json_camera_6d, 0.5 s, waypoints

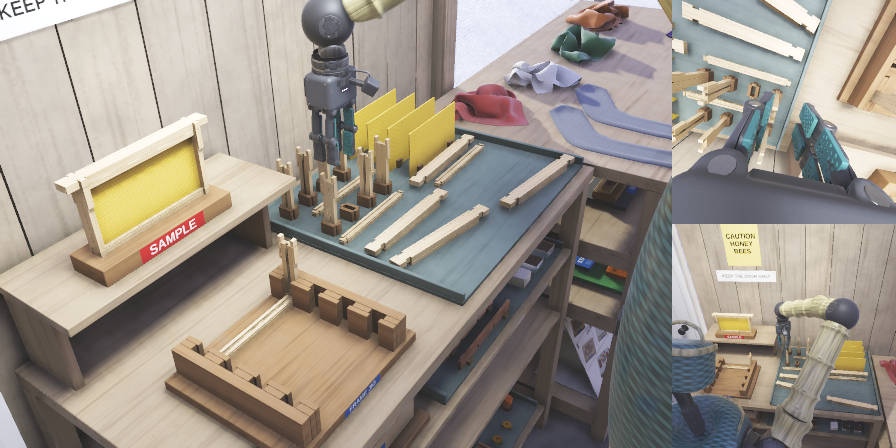R -3 -137 1208, 4 84 54, -60 46 -66, 36. Base. Camera 1614, -5 -84 -55
{"arm": {"position": [-0.003, -0.137, 1.208], "rotation": [0.802, 0.293, -0.521, -0.596, 0.457, -0.661], "gripper": 0.036}, "base": [0.000, 0.000, 0.000]}

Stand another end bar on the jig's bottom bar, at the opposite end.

{"arm": {"position": [0.050, -0.192, 1.314], "rotation": [0.801, 0.294, -0.522, -0.597, 0.461, -0.657], "gripper": 0.036}, "base": [0.000, 0.000, 0.000]}
